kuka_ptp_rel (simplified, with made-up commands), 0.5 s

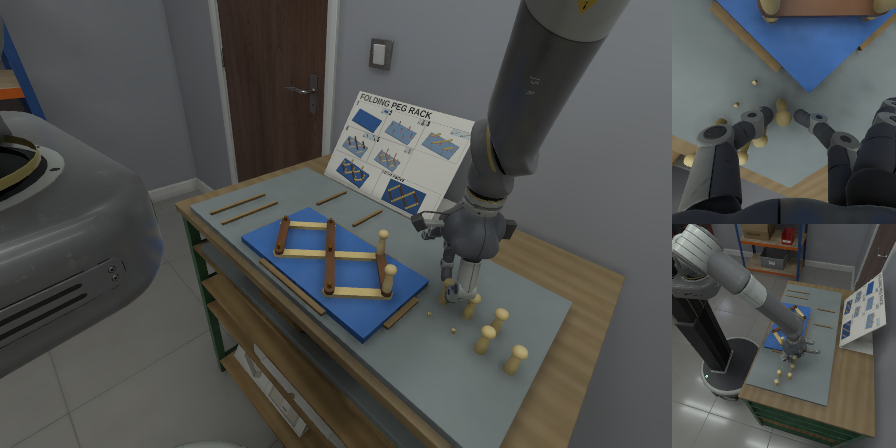R joints 52 62 33 98 -60 39 -33, 573 -237 71, 6 4 -100, 85 53 7, 27, tips 0 -27 176, 30 123 158, 0 24 178, -30 123 159. Torso joints 925. Base. Camera 67 -306 493, 69 46 -56, 59 -80 6

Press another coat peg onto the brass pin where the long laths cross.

PTP_REL {A1 -0.41, A2 0.92, A3 -0.56, A4 -0.54, A5 -0.23, A6 -0.62, A7 0.36}
GRIP(9.3)
SET_thumb({thumb_x 0.0, thumb_y 5.3, thumb_z 0.0})
SET_middle({middle_x 0.0, middle_y -8.4, middle_z -0.4})
